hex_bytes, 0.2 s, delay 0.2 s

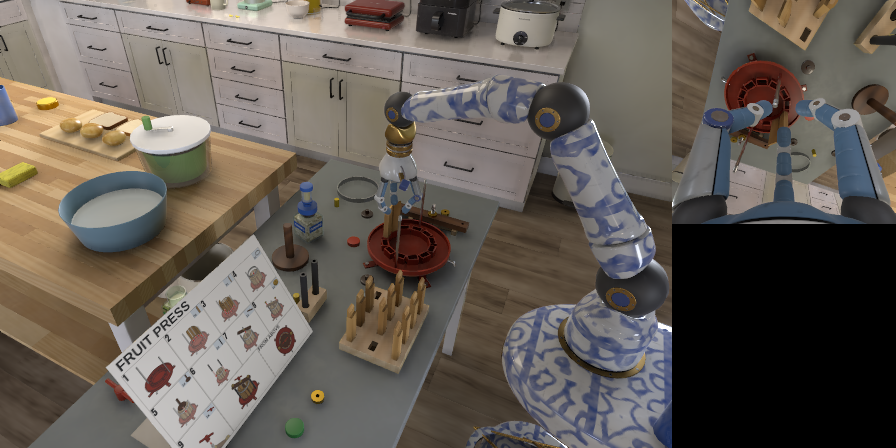R 141 679 960, 2 100 -1, -89 2 46, 32, tips 0 -24 146, 21 12 147, -21 12 146. Base. Camera 1703, -1 61 79, 100 1 0

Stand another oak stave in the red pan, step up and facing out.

9AB73A9387DE7FA801C5A800800800800800800800800800800800800
